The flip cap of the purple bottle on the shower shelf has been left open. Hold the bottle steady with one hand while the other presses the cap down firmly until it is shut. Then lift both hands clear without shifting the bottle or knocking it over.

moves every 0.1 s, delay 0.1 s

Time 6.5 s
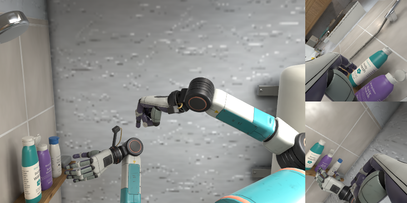C512 R492568463456586525431450552000t522545580i518550619m506537587r491532578l481532570e602580432 L434606480401511502502497600083t515501622i521404621m504403623r488403620l472404602e486662452

L467504498500503500500t500490501i500504501m500503500e507503502
L461504499501503500500t500499500i500499500m500501500r500501500e505499502
L464504500501502500500t500499500i500502501m500502500r500501500e498497500
L471504501500501500500t500493500i500504501m500503500e492496499
L478503501t500501499i500501500m500501500
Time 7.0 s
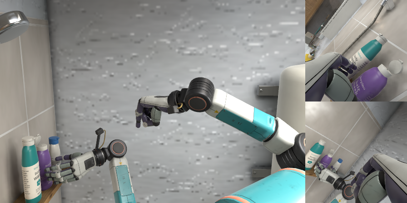C512 R492568463456586525431450552000t522545580i518550619m506537587r491532578l481532570e602580432 L416608480401512507506496600077t515497622i521405622m504406623r488406620l472406603e487662452

L485501500i500501500
L491500500i500499500
L494499500t500502500
L497499499
L499500499
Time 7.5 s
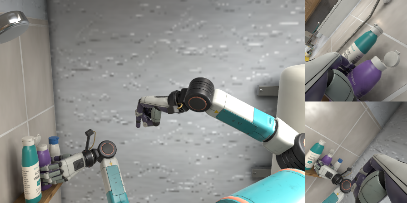C512 R492568463456586525431450552000t522545580i518550619m506537587r491532578l481532570e602580432 L408609481401512507507497600076t515498622i521407622m504407623r488406619l472406603e484661452

hold
hold
Lt500499500i500502500m500502500r500501500l501501501
Lt500495500i500505501m500505500r500505500l501504502
Lt500492500i500508501m500509500r500508500l501507503
Lt500489500i500510501m500510500r500511500l500509503
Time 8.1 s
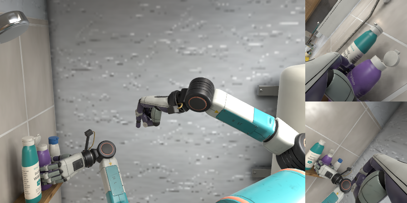C512 R492568463456586525431450552000t522545580i518550619m506537587r491532578l481532570e602580432 L408609481401512507507497600070t515495622i521410623m504410623r488409619l472409604e484661452

Lt500491500i500501500m500511500r500511500l500510503
Lt500495500m500511500r500507500l500510502
Lt500498500i500502500m500501500r500501500l500503501
Lt501483498i500511500m500502499r500501500
Lt502467493i499519499m500505498r500503500l500497500
